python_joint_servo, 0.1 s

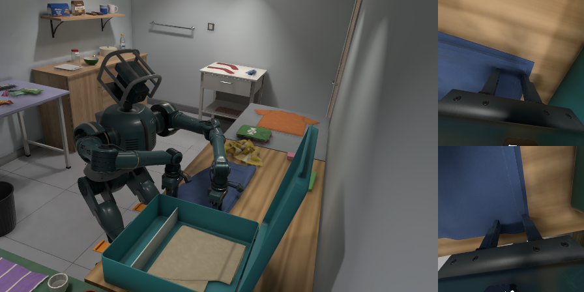R joints 107 23 -108 113 -80 74 68, 375 -45 797, 1 1 -100, 30 -96 0, 46. L joints 98 3 -107 52 -73 81 65, 576 19 797, 1 0 -100, 30 -95 0, 44. Torso joints 227. Base. Camera 1190 -875 1646, -52 73 -45, 78 61 9
right.servo_j([1.868, 0.405, -1.881, 1.965, -1.391, 1.289, 1.194])
right.gripper.move(0.046)
left.servo_j([1.713, 0.046, -1.873, 0.910, -1.280, 1.422, 1.126])
left.gripper.move(0.044)
torso.move(0.227)
base.move(0.000, 0.000, 0.000)

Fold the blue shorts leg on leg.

right.servo_j([1.864, 0.401, -1.885, 1.963, -1.396, 1.285, 1.196])
right.gripper.move(0.039)
left.servo_j([1.705, 0.049, -1.872, 0.905, -1.275, 1.423, 1.118])
left.gripper.move(0.040)
